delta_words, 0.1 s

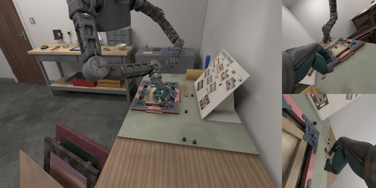R 74 468 665, -37 73 -57, 77 -10 -63, 8, tips 17 30 107, 18 62 108, 7 45 63, -10 43 56. L 232 435 1117, -14 92 -38, 31 40 86, 18, tips 15 -30 125, 23 -63 125, 7 -63 125, -10 -40 66. Base. Camera 1392, -2 52 86, 100 5 0

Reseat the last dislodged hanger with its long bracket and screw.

R left 4 up 3 near 22 tipnear 3 ccw 6 tipleft 5 close 8t500504498i500496498m500500500r500499500 L right 0 close 1t500499500i500500500m500500500r500500499 B500500500
